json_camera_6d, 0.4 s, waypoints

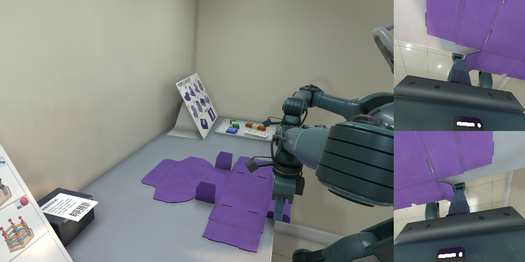R 323 113 963, -4 93 36, 34 -33 88, 0. L 209 216 669, -5 94 33, 33 -29 90, 0. Base. Camera 480, 5 -94 -35
{"right": {"position": [0.323, 0.113, 0.963], "rotation": [-0.941, -0.156, 0.300, 0.336, -0.326, 0.884], "gripper": 0.000}, "left": {"position": [0.209, 0.216, 0.669], "rotation": [-0.942, -0.154, 0.300, 0.333, -0.293, 0.896], "gripper": 0.000}, "base": [0.000, 0.000, 0.000]}

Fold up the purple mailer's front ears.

{"right": {"position": [0.303, 0.129, 0.916], "rotation": [-0.941, -0.155, 0.300, 0.334, -0.311, 0.890], "gripper": 0.000}, "left": {"position": [0.229, 0.200, 0.716], "rotation": [-0.942, -0.153, 0.300, 0.333, -0.301, 0.893], "gripper": 0.005}, "base": [0.000, 0.000, 0.000]}
